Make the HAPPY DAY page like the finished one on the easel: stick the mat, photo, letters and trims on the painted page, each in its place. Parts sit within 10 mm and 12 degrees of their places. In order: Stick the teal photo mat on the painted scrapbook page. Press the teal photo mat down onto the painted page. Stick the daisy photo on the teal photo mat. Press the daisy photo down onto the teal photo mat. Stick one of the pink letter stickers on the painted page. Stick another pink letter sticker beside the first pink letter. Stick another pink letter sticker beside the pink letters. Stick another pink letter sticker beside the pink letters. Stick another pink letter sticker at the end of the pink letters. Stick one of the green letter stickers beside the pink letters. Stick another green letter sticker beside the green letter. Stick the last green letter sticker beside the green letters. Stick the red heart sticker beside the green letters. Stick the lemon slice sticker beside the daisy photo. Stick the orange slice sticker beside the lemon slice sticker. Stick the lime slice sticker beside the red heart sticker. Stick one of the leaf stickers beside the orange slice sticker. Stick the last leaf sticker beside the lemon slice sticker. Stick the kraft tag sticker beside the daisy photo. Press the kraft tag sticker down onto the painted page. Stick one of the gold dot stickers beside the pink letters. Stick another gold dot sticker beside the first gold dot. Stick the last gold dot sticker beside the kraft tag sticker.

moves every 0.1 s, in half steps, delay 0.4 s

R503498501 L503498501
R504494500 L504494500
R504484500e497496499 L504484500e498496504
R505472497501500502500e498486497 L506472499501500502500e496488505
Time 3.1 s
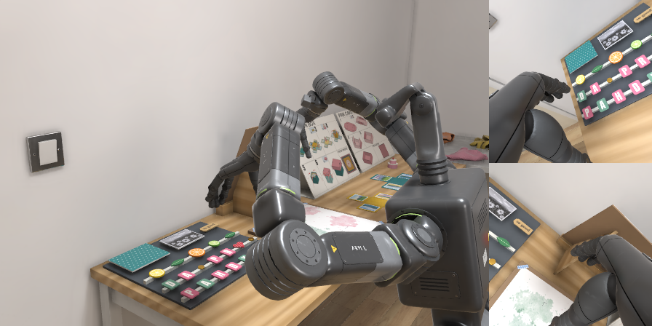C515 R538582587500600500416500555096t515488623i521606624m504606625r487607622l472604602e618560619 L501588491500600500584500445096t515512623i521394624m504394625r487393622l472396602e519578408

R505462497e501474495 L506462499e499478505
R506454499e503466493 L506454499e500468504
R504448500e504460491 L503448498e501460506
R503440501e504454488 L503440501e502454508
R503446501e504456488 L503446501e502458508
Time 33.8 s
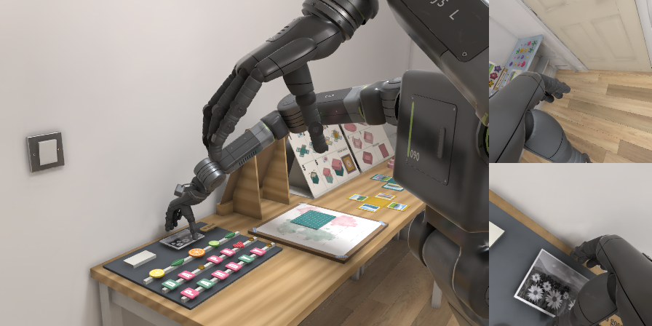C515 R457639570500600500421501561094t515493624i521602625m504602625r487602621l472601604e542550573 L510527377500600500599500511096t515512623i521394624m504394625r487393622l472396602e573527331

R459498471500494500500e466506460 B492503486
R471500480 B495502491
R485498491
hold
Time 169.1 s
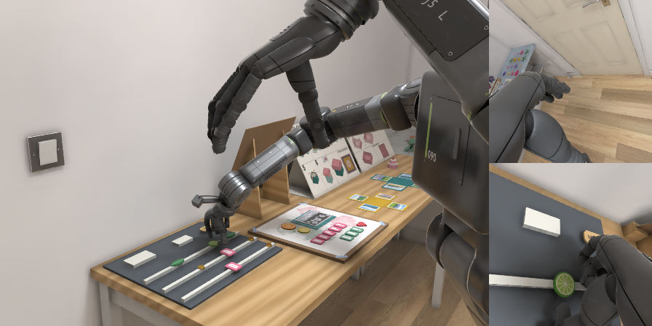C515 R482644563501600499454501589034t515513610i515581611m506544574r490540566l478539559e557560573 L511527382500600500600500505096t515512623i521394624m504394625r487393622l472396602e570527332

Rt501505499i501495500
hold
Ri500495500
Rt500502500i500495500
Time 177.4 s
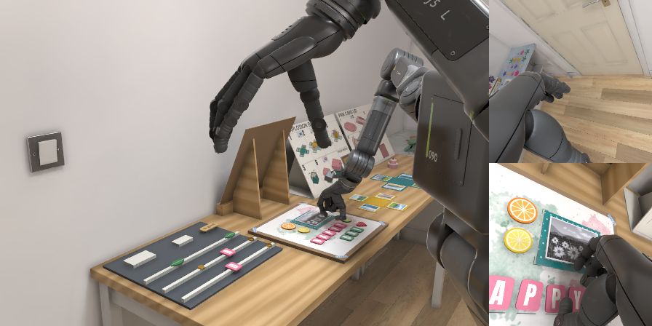C515 R566639592505600493446509584025t516519607i516574608m506544574r490540566l478539560e615522594 L511526382500600500600500504096t515512623i521394624m504394625r487393622l472396602e570527332

R396498441503492501500
R395498442504490502500
R396498444502490503500
R396498444502490503500
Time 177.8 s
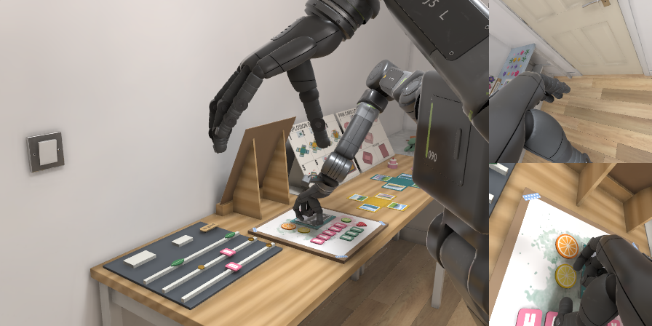C515 R548639582504600493441508580025t516519607i516574608m506544574r490540566l478539560e606532595 L511526382500600500600500504096t515512623i521394624m504394625r487393622l472396602e570527332

R397498443501492502500
R396498441501492502500e421546473
R397500443501490502500
R397498443504490502500
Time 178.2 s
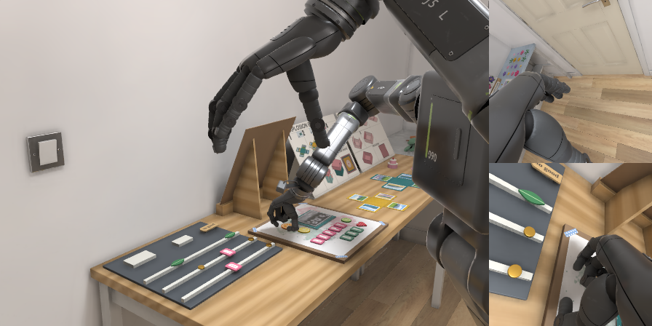C515 R528639571503600495436506577025t516519607i516574608m506544574r490540566l478539560e593543594 L511527382500600500600500504096t515512623i521394624m504394625r487393622l472396602e570527332

R400500444504490502500
R399498442502492503500
R397500443501492502500
R397500443501490502500e421524440
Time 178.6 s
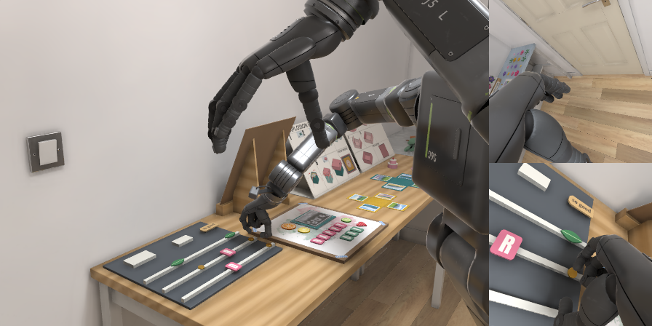C515 R507639560503600496431505572025t516519607i516574608m506544574r490540566l478539560e577552588 L511527382500600500600500504096t515512623i521394624m504394625r487393622l472396602e570527332

R397500443502490503500e423520435
R400500444502490503500e428518432
R401504445502492503500e431520425
R405506448502492503500
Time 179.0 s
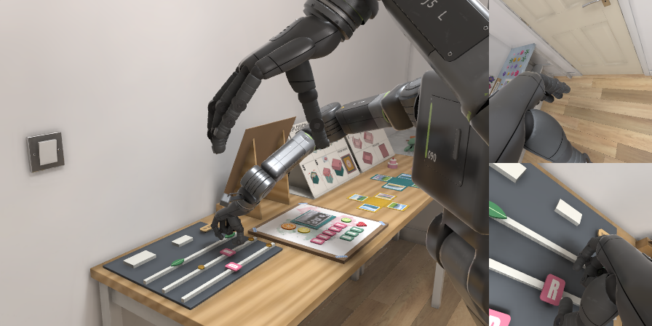C515 R487640549503600497427504568025t516519607i516574608m506544574r490540566l478539560e562559577 L511527382500600500600500504096t515512623i521394624m504394625r487393622l472396602e570527332

R425512457502492503500
R442516467501494502500
R471520483501496502500
R490516495
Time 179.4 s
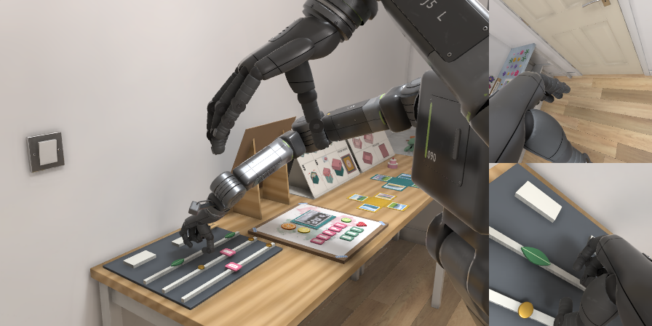C515 R467641538501600499423502564025t516519607i516574608m506544574r490540566l478539560e548563563 L510527382500600500600500504096t515512623i521394624m504394625r487393622l472396602e570527332

R501510502
hold
hold
hold
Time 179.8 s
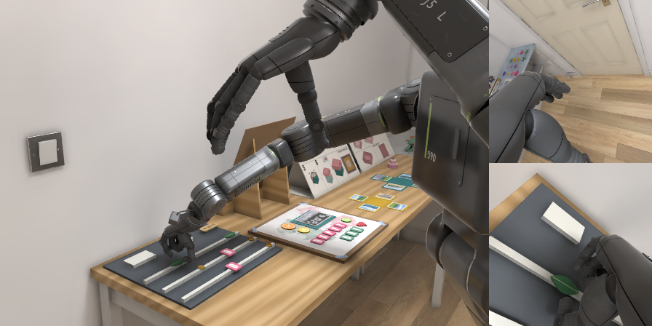C515 R459645533501600500421501561025t516520607i516574608m506544574r490540566l478539560e543566554 L511527382500600500600500504096t515512623i521394624m504394625r487393622l472396602e570527332

hold
hold
R504498502
R505498504
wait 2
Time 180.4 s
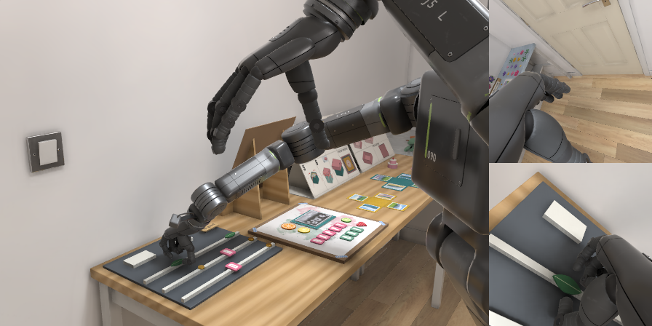C515 R459645534501600500421501561025t516520607i516574608m506544574r490540566l478539560e543566554 L511527382500600500600500504096t515512623i521394624m504394625r487393622l472396602e570527332

hold
R500502500t500502500i500497500
R500506500t501504500i501495500
R500506500i501495500
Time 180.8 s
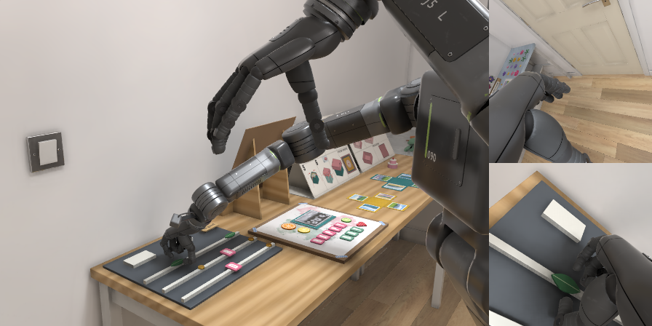C515 R459645534500600500421501561025t516520607i516574608m506544574r490540566l478539560e544566554 L511527382500600500600500504096t515512623i521394624m504394625r487393622l472396602e570527332

Ri501495500
Rt500503500i500495500
R503498501i500495500
Rt500503500i500495500
R503498501t501503500i501495500
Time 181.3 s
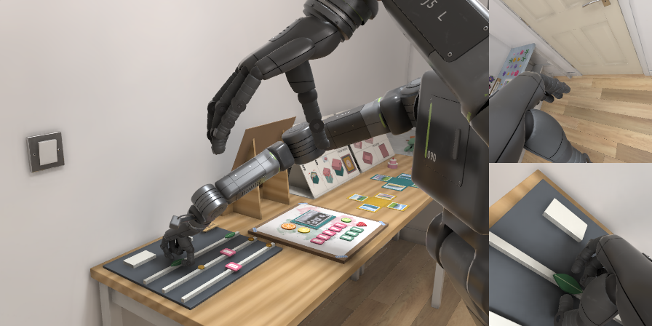C515 R459646534500600500421501561018t517523607i517569608m506544574r490540566l478539560e543567553 L511527382500600500600500504096t515512623i521394624m504394625r487393622l472396602e570527332

Rt501503500i501495500
Rt501504500i501495500
Rt500504499i500500499
Rt500504499
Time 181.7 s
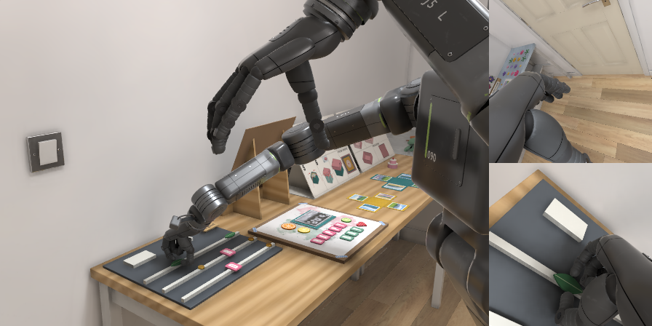C515 R459646534500600500421501561012t517527607i518563608m506544574r490540566l478539560e544567553 L511527382500600500600500504096t515512623i521394624m504394625r487393622l472396602e570527332

Rt500501499i500496498
Rt500502499i501493498m500500497r500500498l501500498
Rr500500497
Rt500503498m500500497l501500497
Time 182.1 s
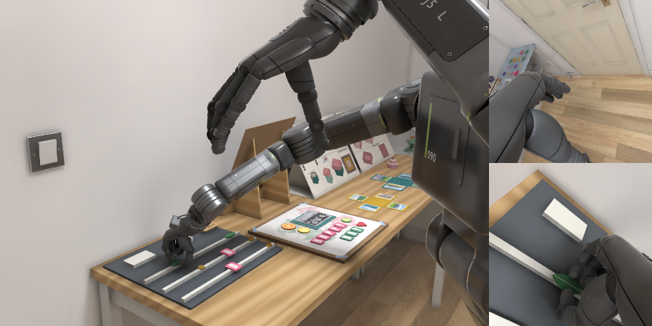C515 R459646534501600500421501561008t518530607i518563608m506544574r490540566l478539560e544567553 L511527382500600500600500504096t515512623i521394624m504394625r487393622l472396602e570527332

Rt500504498i501493497m500500497r500500497
Rt500504497m500500497r500500497l501500498
Rm500500497l501500498
Rm500500497r500500497l500500498
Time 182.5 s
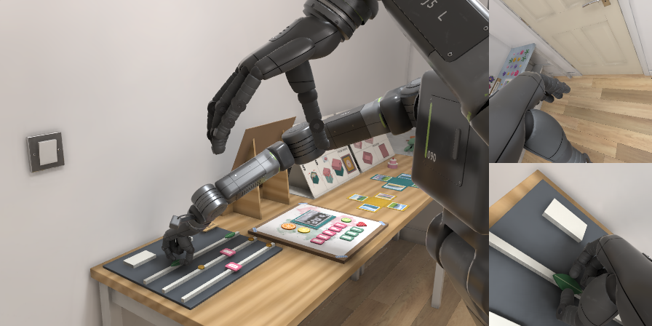C515 R459646534500600500421501561008t518530607i518562608m506544571r490540563l479539557e544567553 L511527382500600500600500504096t515512623i521394624m504394625r487393622l472396602e570527332

R503492501500502500500
R505482501500504500500m500500497r500501497l500500498
R516466507500508500500
R531458516500510500500m500500497l500501498
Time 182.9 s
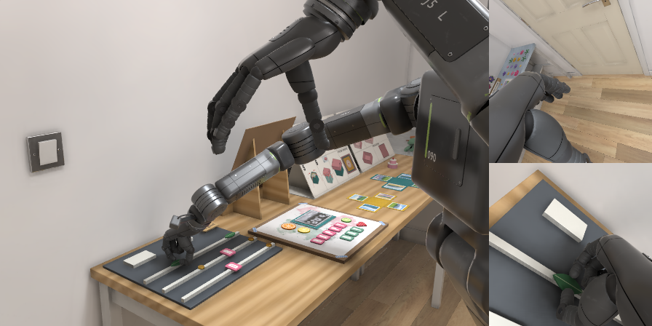C515 R459646534500600500421501561008t518530607i518562608m506544568r490540560l479539555e544567553 L511527382500600500600500504096t515512623i521394624m504394625r487393622l472396602e570527332

R560462529500514500500e530476557
R585474544500518500500m500501498r499501499e544478569
R601486558500520500500e557480575
R604494563500522500500l500501499
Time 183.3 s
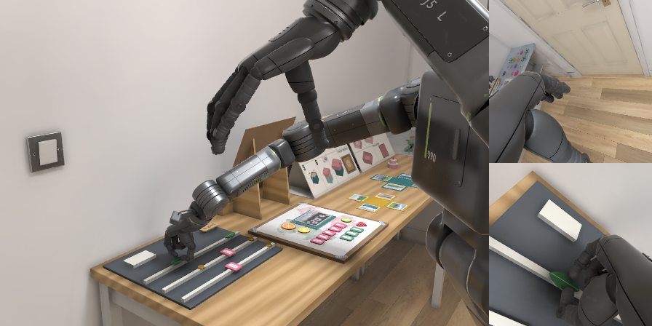C515 R462641535501600500424501564007t518531606i518561609m506544565r490541558l479540553e545564557 L510527382500600500600500504096t515512623i521394624m504394625r487393622l472396602e570527332

R600498568499522498500r500501499
R597498570499520498500
R592498575499520498500
R593500579500520500500
